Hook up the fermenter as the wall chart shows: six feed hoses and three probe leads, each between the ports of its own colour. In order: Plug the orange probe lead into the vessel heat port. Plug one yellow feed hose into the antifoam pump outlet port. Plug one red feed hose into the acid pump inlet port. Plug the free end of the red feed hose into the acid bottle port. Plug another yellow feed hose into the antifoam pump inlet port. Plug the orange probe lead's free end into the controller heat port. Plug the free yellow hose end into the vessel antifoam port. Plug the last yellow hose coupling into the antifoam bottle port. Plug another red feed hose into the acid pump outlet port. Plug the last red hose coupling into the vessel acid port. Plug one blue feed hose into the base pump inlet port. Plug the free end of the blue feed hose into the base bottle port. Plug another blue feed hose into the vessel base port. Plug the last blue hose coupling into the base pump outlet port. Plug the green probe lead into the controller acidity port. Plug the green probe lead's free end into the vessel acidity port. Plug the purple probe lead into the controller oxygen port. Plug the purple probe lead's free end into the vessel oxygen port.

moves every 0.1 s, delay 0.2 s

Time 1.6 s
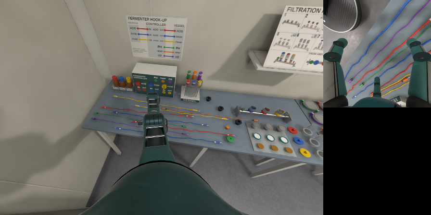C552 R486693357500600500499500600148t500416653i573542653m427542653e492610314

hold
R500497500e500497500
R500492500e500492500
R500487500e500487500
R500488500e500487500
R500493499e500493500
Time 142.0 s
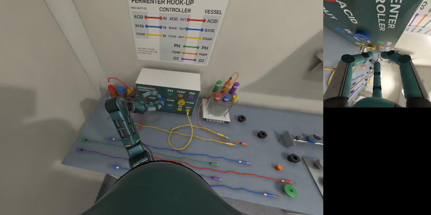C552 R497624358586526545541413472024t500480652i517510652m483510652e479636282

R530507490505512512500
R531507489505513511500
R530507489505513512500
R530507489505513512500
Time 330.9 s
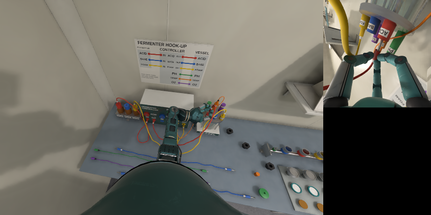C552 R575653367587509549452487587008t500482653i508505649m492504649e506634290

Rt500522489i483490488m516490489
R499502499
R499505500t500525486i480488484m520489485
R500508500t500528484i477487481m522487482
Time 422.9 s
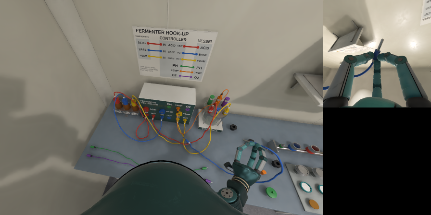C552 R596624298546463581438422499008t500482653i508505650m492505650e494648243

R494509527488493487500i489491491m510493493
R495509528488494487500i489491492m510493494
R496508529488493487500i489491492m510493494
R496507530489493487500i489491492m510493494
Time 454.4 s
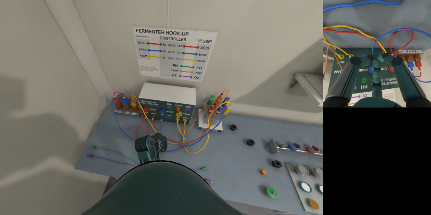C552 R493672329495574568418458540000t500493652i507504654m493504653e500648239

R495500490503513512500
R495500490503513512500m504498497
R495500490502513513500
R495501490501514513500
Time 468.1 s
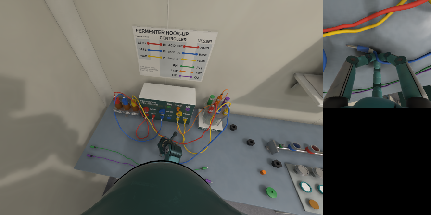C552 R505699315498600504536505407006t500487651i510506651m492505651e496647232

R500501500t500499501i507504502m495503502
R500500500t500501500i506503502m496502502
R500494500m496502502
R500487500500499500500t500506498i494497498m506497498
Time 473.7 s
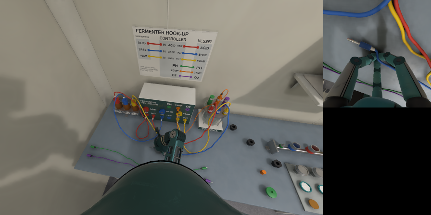C552 R499698318495600501599505487002t500491654i509505653m493504653e501647252

Rm506497499
Rt500508496i492496496m507496496
Rt500516491i482490488m516491488
Rt500523486i473485480m524486480
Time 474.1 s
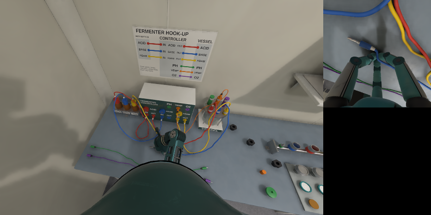C552 R499698318495600501599505487001t500491654i509505653m495503653e501647252

Rt500524485i472484479m525485478
R500503497
R500501495i474485480m525486479
R499500492
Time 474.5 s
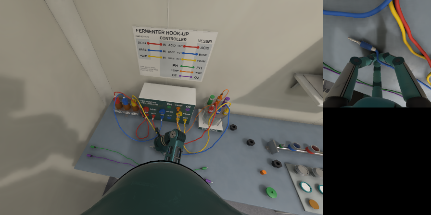C552 R499699318495600501599505487000t500493653i507504652m497502652e502647252

R497500490
R496500488
R496500487
R497500488
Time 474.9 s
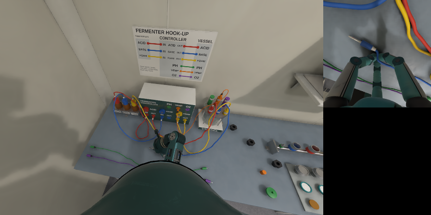C552 R498698314495600501599505487000t500493653i507504652m496502652e500648249

R497500490
R498500493
hold
hold
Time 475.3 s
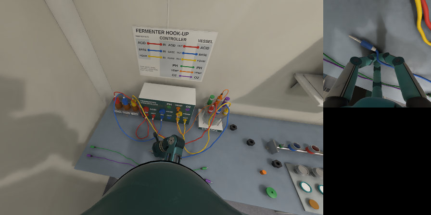C552 R496698309495600501599505487000t500493653i507504652m496502652e499648244

hold
Rt500520488i477487483m522488482
Rt500505494i491495492m507496492
Rt500489499i508505499m489506499
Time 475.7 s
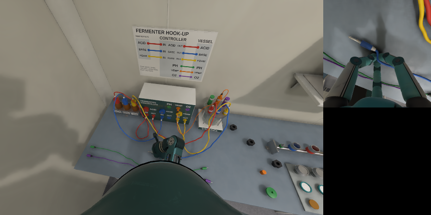C552 R496698309495600501599505487000t500492653i507504652m496502652e499648243

Rt500483500i515508501m483510501
Rt500483501i516509502m482510502
Rt500491501i510506502m489506502
Ri504502501
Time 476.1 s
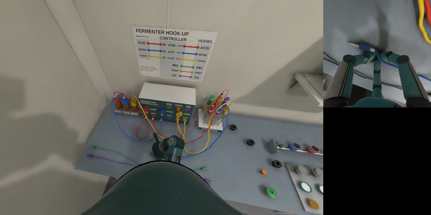C552 R496698309495600501599505487020t500480652i516509651m485509651e499648243

Ri502501501
R500497500
R500491500t500501500
R500489500
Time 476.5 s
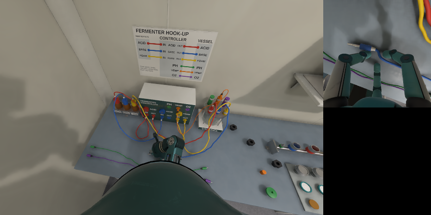C552 R496698309495600501599505487034t500474652i522512652m478512652e499648243

Ri499500500
hold
R500500500
hold
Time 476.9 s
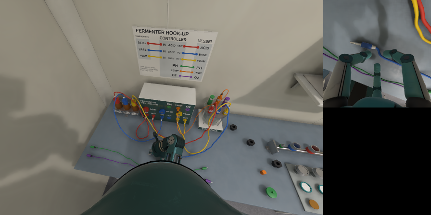C552 R496695309495600501599505486033t500475652i522513653m478513652e499648243

R497499500500497500500t500494500i505503500m495503500
R493498500500491500500t500488500i510506500m490506500
R490499500500486500500t500489500
R489500501500485501500
R491501501500489501500
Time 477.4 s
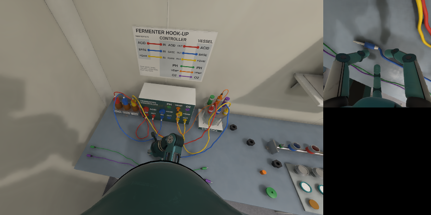C552 R494694309495600500600505496048t500467652i528516653m472516652e499648244

R496501500500495500500
hold
R500502499
R500504500
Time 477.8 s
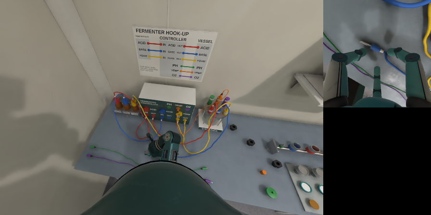C552 R492695309495600500599505509057t500463652i532518653m468518652e500648246

R500505500
R500506500
R500507500
R500506500
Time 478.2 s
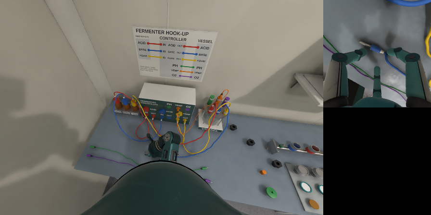C552 R492697309495600500599505509057t500463652i532518653m468518652e500648246

R500504500
R500503500t500502500i497498500m502499500
R501503501t500509498i488493497m511494497
R501503502t500515496i481489494m518490494
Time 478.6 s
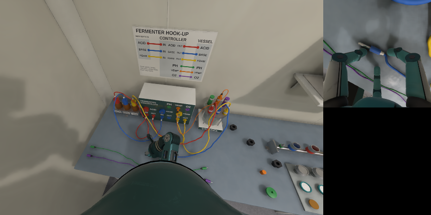C552 R491698309495600500599505509057t500463652i531518652m468518652e500648246

R501502502t500521492i474485488m526485488
R501501503t500514495i483490492m517490493
R501500502t500511497i488493495m512493496
R501500502t500508498i489494495m508496498
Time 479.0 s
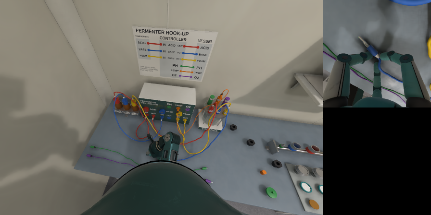C552 R492699310495600500599505509014t500481647i513507646m489507644e500648247

R501500502t500501502i495497499m501499502
R501500502t500496504i499499501m498501504
R501500503i500500502m497502504
R501500503t500500501i496498499m501499500
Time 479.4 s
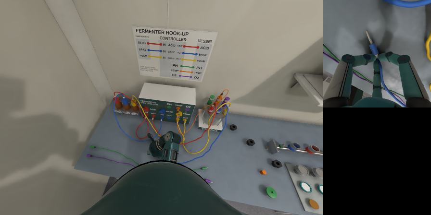C552 R492699311495600500599505509008t500487647i511506648m491505646e500648248

R501500502t500502500m502499499
R501500502t500504499i494497497m504498498
R501500502m504498499
R501500502i494497498
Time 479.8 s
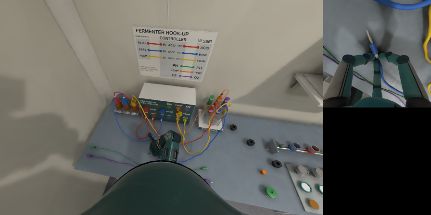C552 R493699312495600500599505509009t500486649i511506649m490506648e500648249

R501500502t500503500m504498499
Rt500503499i494496497m504497498
R500500501t500504499i493496497m505497498
hold
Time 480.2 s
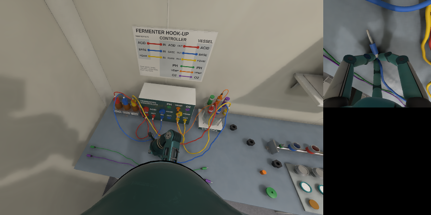C552 R493699313495600500599505509008t500487649i510506649m490506649e500647250

hold
Rt500505498i492496496m506497497
hold
hold
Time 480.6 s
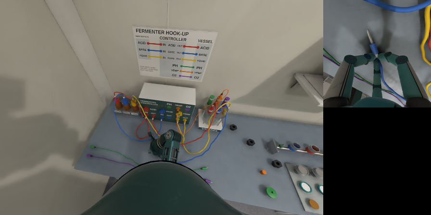C552 R493699313495600500599505509007t500487650i510506650m491505649e500647250

Rm505497498
Rt500504499i493496497
R500497500
R500492500t500505498i492496496m506497497
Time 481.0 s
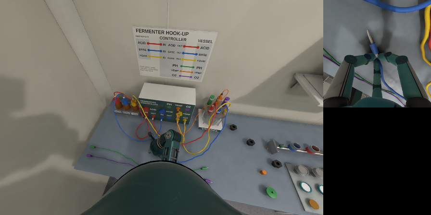C552 R493699313495600500599505509007t500487650i510506650m491505649e500647250

R500484500500504500500i493496496m505497498
R500475500500511500500t500504498
R500477499500512500500i493496497
R500489499500507500500
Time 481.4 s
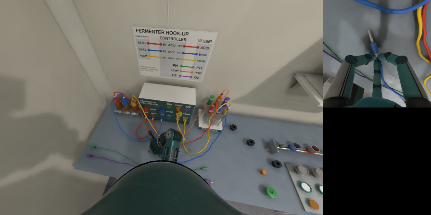C552 R493694313495600500600505504007t500487651i510506650m491505649e500647250

R500497500
hold
hold
Rt500502499i496498498m502499499
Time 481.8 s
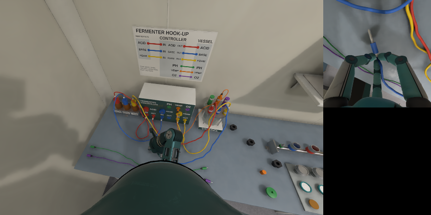C552 R493689313495600501600505495007t500487651i510506651m491505650e500648249

hold
hold
hold
hold
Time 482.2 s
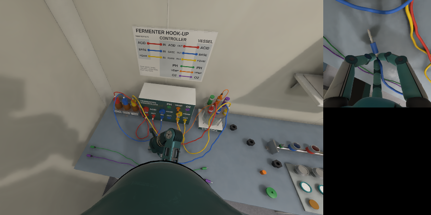C552 R493689313495600501600505495007t500487651i510506651m490506650e500648249

hold
hold
hold
hold
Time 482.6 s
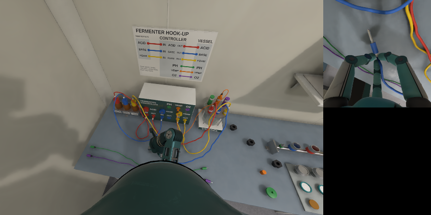C552 R493689313495600501600505495007t500487651i510506651m490506650e500648249

R502497501502503499500
R504494502505507498500
R505489505507510497500
R505485509509512496500
R505483515510514496500
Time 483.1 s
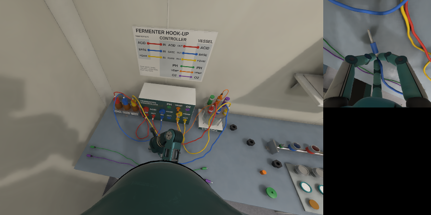C552 R494688313496600504599504490007t500487651i510506651m490506650e500648247

R505483519510514496500
R505485521510514496500
R505487522510514496500
R506491523510514497500
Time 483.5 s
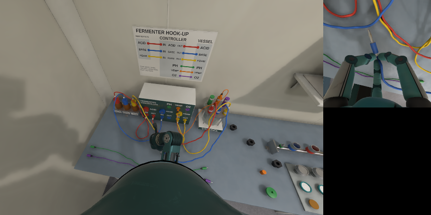C552 R497681320504598518596501471007t500487651i510506651m490506650e499648244

R506495524511514497500
R505499524511513496500
R505503525511513496500
R506509526511513496500
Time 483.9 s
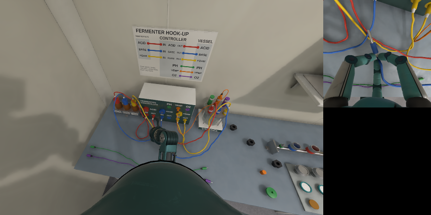C552 R499677329513595529588502453007t500487651i510506651m490506650e499648243

R507514528511513497500
R510521529510513497500
R514526527509512497500
R516525521507510497500
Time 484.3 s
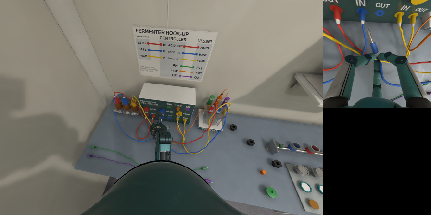C552 R503680343527587541576507435007t500487651i510506651m490506650e499648244

R514521515504507498500
R509512507502504499500
hold
R500501499
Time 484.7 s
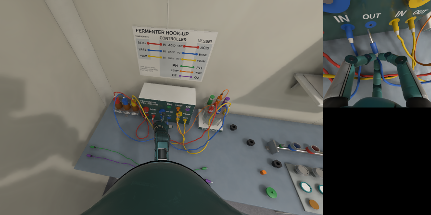C552 R509690352537582544565511425007t500487651i510506651m490506650e499648248

hold
hold
hold
R502498503
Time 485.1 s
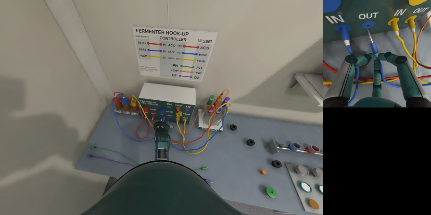C552 R510691353538581544564511424007t500487651i510506651m490506650e499648248

R504496505
R503497504
hold
R501502502
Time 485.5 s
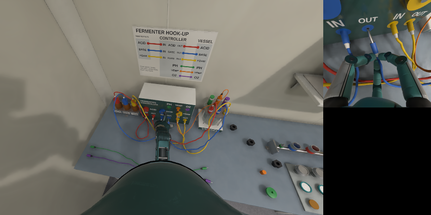C552 R511690354538581544564511424007t500487651i510506651m490506650e499648249

R501504503
R501505503
R501505503
R501505503
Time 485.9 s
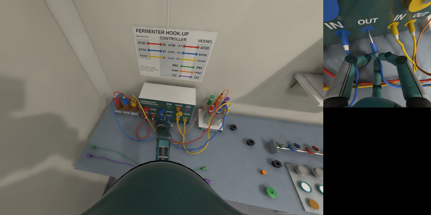C552 R511691355538581544564511424007t500487651i510506651m490506650e499647250

R501505503
R501505503
R501504503
R501500503m503498499
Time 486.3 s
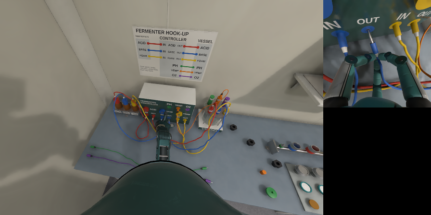C552 R512693356538581544564511424007t500487651i510506651m490506650e499647251

R500496502t500503499i494497497m504498498
R498493500t500504498i493496496m505497497
R496491499t500505498i492495495m506496496
R496490500t500502500i496498498m503498499
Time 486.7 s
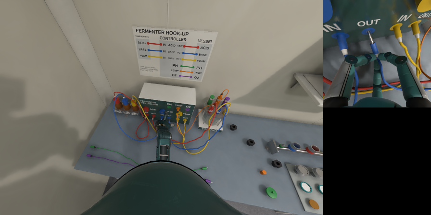C552 R512693357538582544564511424007t500488650i510506651m490506650e499647252

R496491501
R497491503
R497492503t500502499i495497498
Rt500502499
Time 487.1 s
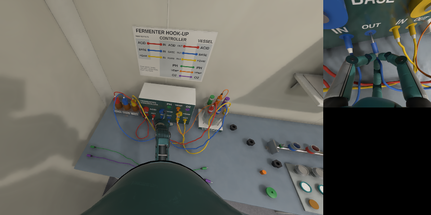C552 R510689357538581544565511424006t500488651i510506651m491505650e499647252

hold
hold
hold
Rm504498498
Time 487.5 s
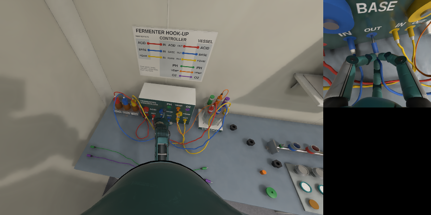C552 R510688357538581544564511424006t500489651i510506651m490506650e499647253

hold
R500500502501499500500
R500500503502499500500
R501500505504499500500
